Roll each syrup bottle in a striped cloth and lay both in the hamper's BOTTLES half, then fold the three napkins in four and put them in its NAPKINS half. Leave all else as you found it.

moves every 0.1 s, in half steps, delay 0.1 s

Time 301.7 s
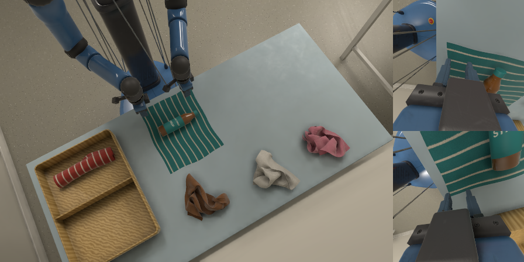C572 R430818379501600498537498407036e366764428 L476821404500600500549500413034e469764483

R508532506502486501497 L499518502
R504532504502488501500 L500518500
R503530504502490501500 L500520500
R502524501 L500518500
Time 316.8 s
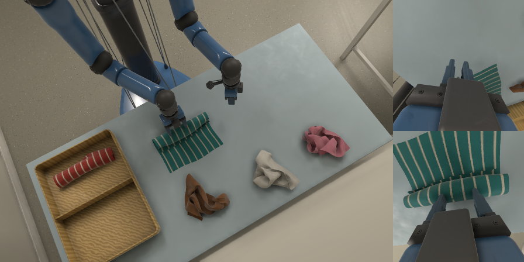C572 R469817354510598482413500451066e396762408 L529808385507599488490489401020e480763458

R516498472
R514498471
R513500473
R515502474
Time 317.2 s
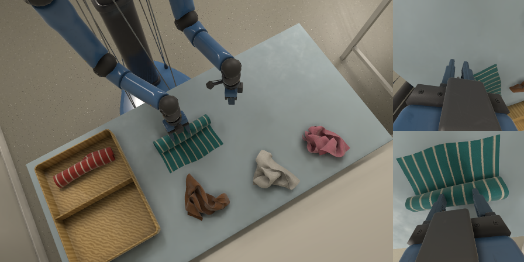C572 R473816347510598482413500451066e402759403 L529808385507599488490489401020e480763458

R512504477
R511504479
R511504483
R510504485
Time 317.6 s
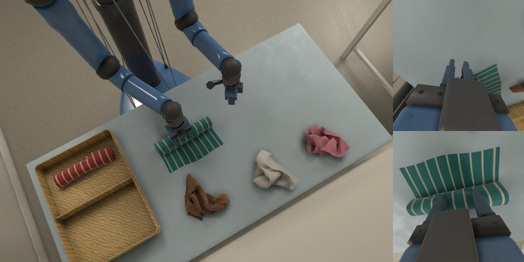C572 R475817342510598482413500451066e405757399 L529808385507599488490489401020e480763458

R506504487
R504502491
hold
hold
